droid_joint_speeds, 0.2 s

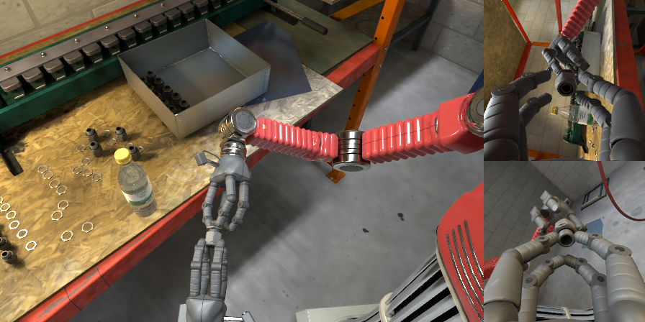R joints 30 25 -3 90 -82 84 -100, 554 -165 163, 19 95 -23, 60 -30 -75, 18, tips 19 -13 146, 18 20 147, -18 5 146, -18 -5 146. L joints 45 -8 -8 52 -83 86 98, 577 -108 165, -14 -98 14, -6 -14 -99, 36, tips 18 26 147, 18 -26 147, -18 -26 147, -18 26 147. Torso joints 548. Camera 532 183 816, -3 -62 -79, -100 7 -1

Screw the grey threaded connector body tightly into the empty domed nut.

[0.01, 0.00, -0.01, 0.00, -0.02, -0.01, -0.01, 0.98, 0.000, 0.000, 0.000, 0.000, 0.000, 0.000, 0.000, 0.000, 0.000, 0.000, 0.000, 0.000, 0.16, -0.09, -0.05, -0.41, 0.15, 0.04, 0.73, 0.72, 0.000, 0.000, 0.000, 0.000, 0.000, 0.000, 0.000, 0.000, 0.000, 0.000, 0.000, 0.000, 0.000]
